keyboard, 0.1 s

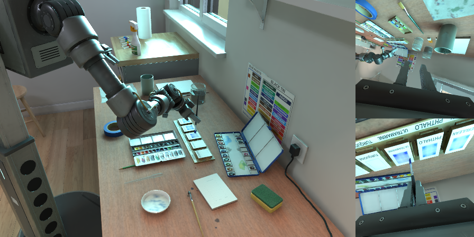R 88 690 1092, 64 74 20, -28 -2 96, 6. L -357 564 1505, 79 47 -40, 41 9 91, 26. Base. Camera 786, 0 53 85, 100 0 0

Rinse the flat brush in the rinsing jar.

R> d4 s10 x6
